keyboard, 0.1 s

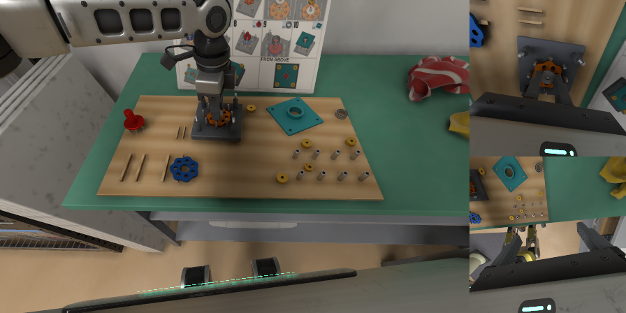R 313 58 237, 0 100 0, 99 0 11, 110. L -43 336 365, 0 100 1, 15 -1 99, 25. Base. Head -6 56. Camera 391, 0 83 56, 100 0 0

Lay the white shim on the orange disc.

L> f2 x25
